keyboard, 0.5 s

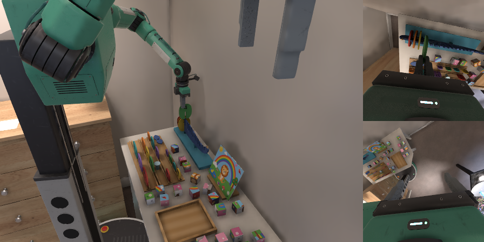R 95 88 309, 0 100 0, 11 0 -99, 110. L -5 671 1279, 0 100 0, 35 0 -94, 5. Base. Camera 889, -1 52 86, 100 2 0

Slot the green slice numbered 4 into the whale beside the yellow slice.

L> f45 x4
